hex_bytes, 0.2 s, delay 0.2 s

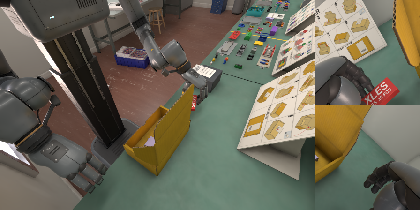R -210 394 144, 0 100 0, 89 0 -46, 63, tips 17 7 124, 27 86 125, 6 86 125, -16 86 121. L 132 468 455, 2 99 -10, -90 6 43, 28, tips 16 -18 124, 25 -63 125, 6 -61 125, -14 -58 121. Base. Camera 1347, -5 73 68, 100 6 0

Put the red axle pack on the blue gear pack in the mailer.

8048077FD80080080058D80080080080080080080080080080080080093099075E7FF80D89BDE6800800800800800800800800800800800800800800800
